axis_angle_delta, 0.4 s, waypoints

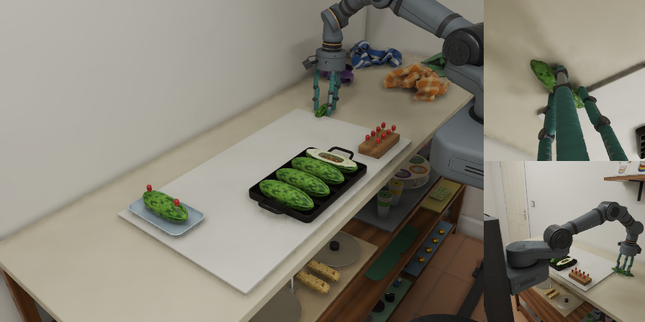R 645 -191 21, -1 10 -99, -96 -29 -3, 54. Base. Camera -146 1034 671, 61 -61 -51, -73 -68 -6

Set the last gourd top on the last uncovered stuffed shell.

position: 0.0 0.0 0.0; rotation: 0.56 0.14 -0.82 0.1; gripper: 5.7
base: 0.0 0.0 0.0
